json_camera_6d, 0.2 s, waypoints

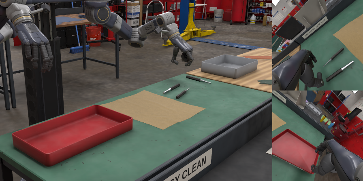R -303 -77 1089, -1 95 32, 72 23 -66, 44, tips 15 16 124, 24 75 125, 6 76 125, -10 40 67, -22 39 60. L 217 -117 1635, -1 95 32, -78 -21 58, 23, tips 16 -20 107, 17 -72 108, 6 -44 74, -10 -40 65, -21 -39 59. Base. Camera 520, 1 -95 -32
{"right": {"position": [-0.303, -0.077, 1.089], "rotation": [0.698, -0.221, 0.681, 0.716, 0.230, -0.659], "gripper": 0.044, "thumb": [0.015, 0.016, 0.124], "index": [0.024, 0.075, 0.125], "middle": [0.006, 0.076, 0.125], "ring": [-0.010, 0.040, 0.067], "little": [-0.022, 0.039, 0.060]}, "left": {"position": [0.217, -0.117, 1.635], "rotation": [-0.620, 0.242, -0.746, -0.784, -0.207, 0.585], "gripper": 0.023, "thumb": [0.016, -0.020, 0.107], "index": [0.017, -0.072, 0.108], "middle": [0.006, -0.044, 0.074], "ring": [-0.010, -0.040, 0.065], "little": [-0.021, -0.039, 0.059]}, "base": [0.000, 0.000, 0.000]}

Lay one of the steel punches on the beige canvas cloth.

{"right": {"position": [-0.303, -0.077, 1.089], "rotation": [0.698, -0.221, 0.682, 0.716, 0.229, -0.659], "gripper": 0.038, "thumb": [0.015, 0.019, 0.124], "index": [0.024, 0.074, 0.125], "middle": [0.006, 0.075, 0.125], "ring": [-0.010, 0.040, 0.066], "little": [-0.021, 0.039, 0.059]}, "left": {"position": [0.207, -0.094, 1.645], "rotation": [-0.600, 0.247, -0.761, -0.800, -0.201, 0.565], "gripper": 0.019, "thumb": [0.017, -0.023, 0.106], "index": [0.017, -0.071, 0.107], "middle": [0.006, -0.044, 0.075], "ring": [-0.010, -0.040, 0.066], "little": [-0.021, -0.039, 0.060]}, "base": [0.000, 0.000, 0.000]}
